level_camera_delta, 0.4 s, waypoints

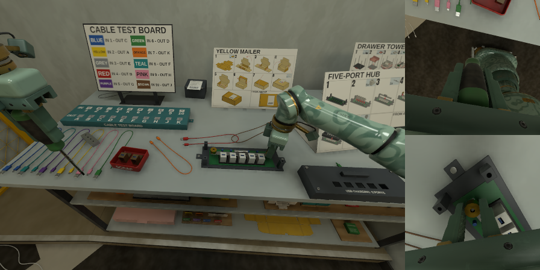R 250 430 375, 0 100 0, -43 0 -90, 21. L -308 203 222, 0 100 0, 100 0 -7, 29. Base. Camera 467, 0 68 74, 100 0 0

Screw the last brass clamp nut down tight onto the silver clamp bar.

R499501500499556501479 L500500500500500500490 B500500500
